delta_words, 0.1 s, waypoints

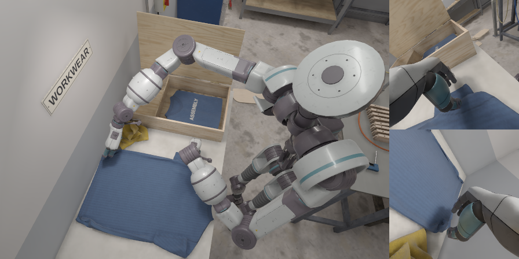R -388 1209 639, -39 92 8, -18 0 -98, 47, tips 21 24 153, 30 92 155, 5 93 154. L 81 1238 631, 1 100 0, -13 0 -99, 49, tips 21 -23 153, 30 -93 155, 6 -93 155. Base. Camera 2146, 5 84 54, 100 -6 0

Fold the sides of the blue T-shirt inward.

R left 4 down 4 away 1 tipaway 0 close 1t500500500i500499500m500498500 L right 2 down 5 away 3 cw 1 open 1t500500500i500502500m500502500 B500500500
